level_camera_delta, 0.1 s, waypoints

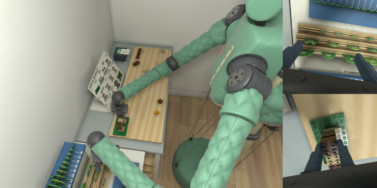R -156 1252 846, 0 100 0, 99 0 -13, 31. L -213 1084 457, 0 100 0, -23 0 -97, 110. Base. Camera 2112, -1 77 64, 100 1 0

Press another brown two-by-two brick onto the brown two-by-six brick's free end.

R501511500500500500470 L500500500500500500500 B500500500
